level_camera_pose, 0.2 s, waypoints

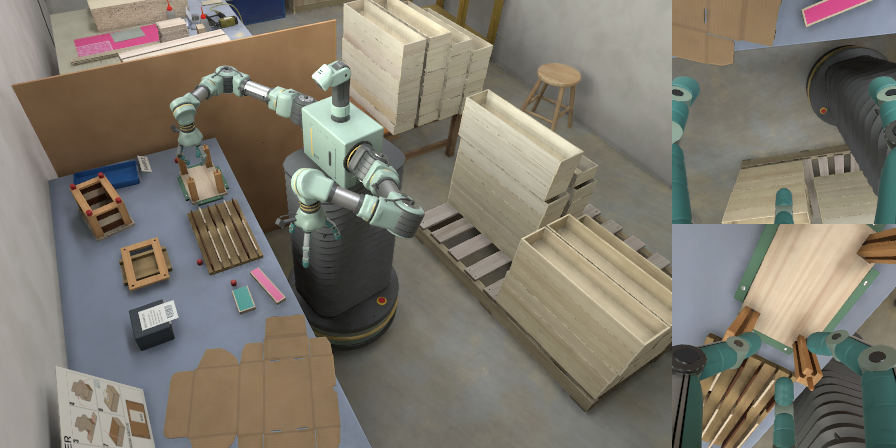R -566 1272 1605, 0 100 0, 90 0 44, 45, tips 0 -30 147, 26 15 146, -26 15 147. L -72 1125 1020, 0 100 0, -76 0 65, 142, tips 0 82 147, 71 -41 147, -71 -41 147. Base. Camera 1444, 0 72 70, 100 0 0
R359818651500600500590500544045t500500500i500500500m500500500 L482781505500600500424500565142t500500500i500500500m500500500 B500500500

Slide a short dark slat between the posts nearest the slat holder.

R359819634500600500590500543044
